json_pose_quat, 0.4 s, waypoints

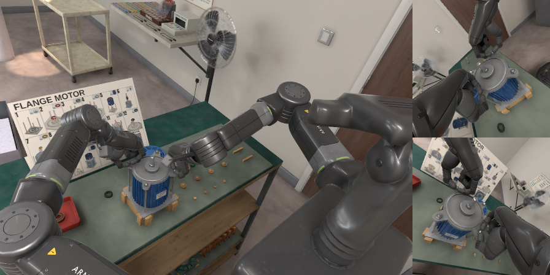R 433 -53 1042, 5 0 -100, 98 -18 5, 0, tips 17 36 106, 19 56 108, 7 45 63, -10 43 56, -22 42 51. L 530 48 1042, -1 -6 -100, 10 99 -6, 0, tips 20 -36 106, 19 -55 108, 7 -45 63, -10 -43 56, -22 -42 51. Base. Camera -4 337 1664, 52 -59 -62, -64 -75 17
{"right": {"position": [0.433, -0.053, 1.042], "rotation": [0.017, 0.768, 0.640, 0.017], "gripper": 0.000, "thumb": [0.017, 0.036, 0.106], "index": [0.019, 0.056, 0.108], "middle": [0.007, 0.045, 0.063], "ring": [-0.010, 0.043, 0.056], "little": [-0.022, 0.042, 0.051]}, "left": {"position": [0.530, 0.048, 1.042], "rotation": [0.002, -0.049, -0.998, 0.029], "gripper": 0.000, "thumb": [0.020, -0.036, 0.106], "index": [0.019, -0.055, 0.108], "middle": [0.007, -0.045, 0.063], "ring": [-0.010, -0.043, 0.056], "little": [-0.022, -0.042, 0.051]}, "base": [0.000, 0.000, 0.000]}

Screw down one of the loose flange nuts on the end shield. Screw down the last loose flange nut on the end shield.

{"right": {"position": [0.430, -0.051, 1.041], "rotation": [0.003, 0.924, 0.381, 0.000], "thumb": [0.019, 0.046, 0.101], "index": [0.021, 0.046, 0.103], "ring": [-0.011, 0.044, 0.055], "little": [-0.021, 0.041, 0.051]}, "left": {"position": [0.532, 0.048, 1.040], "rotation": [0.013, -0.347, -0.937, 0.035], "thumb": [0.016, -0.046, 0.101], "index": [0.021, -0.044, 0.102]}}
